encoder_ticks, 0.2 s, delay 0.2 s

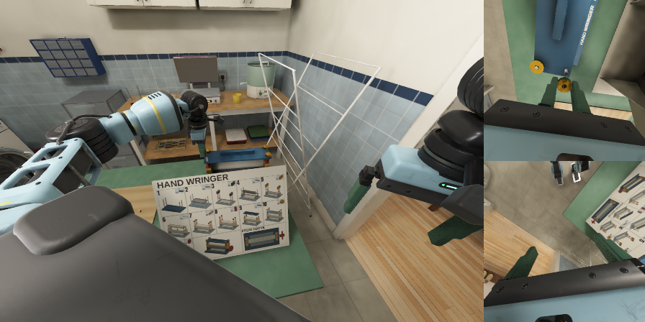R joints 102 29 -62 116 -76 115 -89, 347 -116 1193, 0 0 -100, 0 100 0, 110. L joints 94 56 -81 77 -95 93 -37, 523 435 1028, -1 1 -100, -84 -54 0, 26. Torso joints 503. Base. Head 27 40. Camera 109 38 1438, 68 35 -64, 45 -89 0
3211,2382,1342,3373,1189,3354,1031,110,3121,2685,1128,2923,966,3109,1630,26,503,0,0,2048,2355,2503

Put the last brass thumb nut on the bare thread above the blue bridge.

3211,2382,1342,3373,1189,3354,1031,110,3119,2683,1127,2922,965,3106,1632,16,503,0,0,2048,2355,2502
